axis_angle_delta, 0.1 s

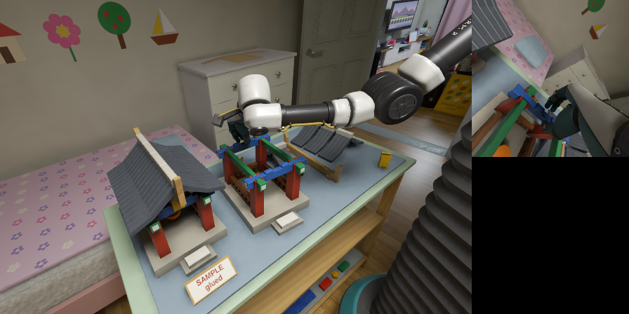R 543 -426 182, -21 -13 -97, 36 -93 5, 25, tips 15 27 124, 23 67 126, 6 67 125, -10 41 63, -22 40 56. Base. Camera 660 210 545, -12 -83 -55, -98 18 -7

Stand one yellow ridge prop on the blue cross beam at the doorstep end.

position: -0.7 -0.3 1.8; rotation: 0.08 -0.41 -0.91 1.1; gripper: 2.6; thumb: 0.0 -0.3 0.0; index: 0.0 0.3 0.0; middle: 0.0 0.3 0.0; ring: 0.0 0.0 0.1; little: 0.1 0.0 0.2
base: 0.0 0.0 0.0
